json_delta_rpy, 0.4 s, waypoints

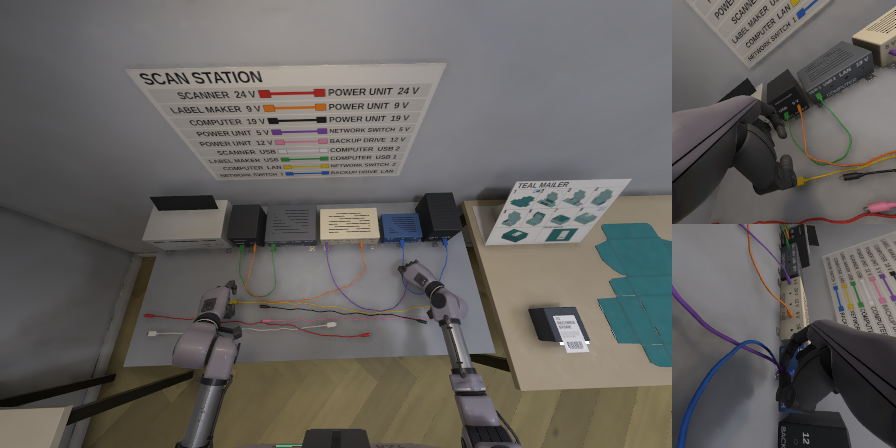R 419 -292 57, 59 -18 -78, 45 88 14, 0, tips 14 37 108, 22 57 110, 5 45 62, -12 43 55, -28 40 50. L 292 334 167, 10 2 -99, -98 -19 -10, 13, tips 16 -27 108, 23 -66 109, 5 -43 74, -11 -40 66, -27 -38 59. Base. Head 0 66. Camera 219 0 934, 41 0 -91, 0 -100 0

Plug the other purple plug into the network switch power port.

{"right": {"position": {"x": 58.9, "y": 60.6, "z": 16.6}, "rotation": {"roll": 1.7, "pitch": 1.0, "yaw": 15.8}, "thumb": {"thumb_x": 7.0, "thumb_y": 23.0, "thumb_z": -15.0}, "index": {"index_x": -2.0, "index_y": -22.0, "index_z": -18.0}, "middle": {"middle_x": 0.0, "middle_y": -0.1, "middle_z": 0.9}, "ring": {"ring_x": 0.1, "ring_y": 0.2, "ring_z": 0.1}, "little": {"little_x": 0.3, "little_y": -0.2, "little_z": 0.7}}, "left": {"position": {"x": 0.8, "y": -0.5, "z": 0.0}, "rotation": {"roll": -0.1, "pitch": 0.0, "yaw": 0.0}, "thumb": {"thumb_x": -0.8, "thumb_y": -0.1, "thumb_z": 0.0}, "index": {"index_x": -0.3, "index_y": -0.1, "index_z": 0.0}, "middle": {"middle_x": 0.0, "middle_y": 0.1, "middle_z": -0.5}, "ring": {"ring_x": -0.2, "ring_y": 0.0, "ring_z": 0.1}, "little": {"little_x": -0.1, "little_y": 0.0, "little_z": 0.1}}, "base": {"forward": 0.0, "left": 0.2, "turn_left": 0.0}}
